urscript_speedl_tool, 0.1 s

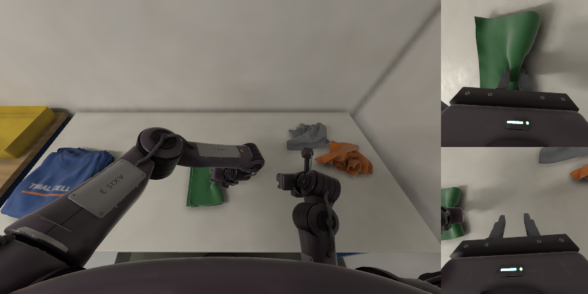R 236 551 284, 0 84 55, 100 0 0, 40. L -28 689 344, -46 85 26, 88 47 0, 18. Base. Head 0 52. Camera 1510, 0 79 61, 100 0 0

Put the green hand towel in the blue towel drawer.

speedl(in_tool([0.000, 0.000, 0.000, 0.00, 0.00, 0.00]), a=5) # right
rq_move(162) # right
speedl(in_tool([0.000, -0.008, -0.002, 0.06, 0.03, -0.01]), a=5) # left
rq_move(234) # left
set_base([0.000, 0.000, 0.00])
set_head([0.00, 0.00])
